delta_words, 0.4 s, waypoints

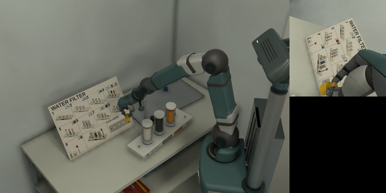R -98 1130 1336, 5 99 15, -95 0 30, 3, tips 17 34 124, 16 58 126, 7 45 62. Base. Camera 1378, -1 61 79, 100 1 0

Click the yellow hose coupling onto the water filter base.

R right 63 up 21 away 8 cw 5 close 3t501508498i501491497m500500500 B500500500
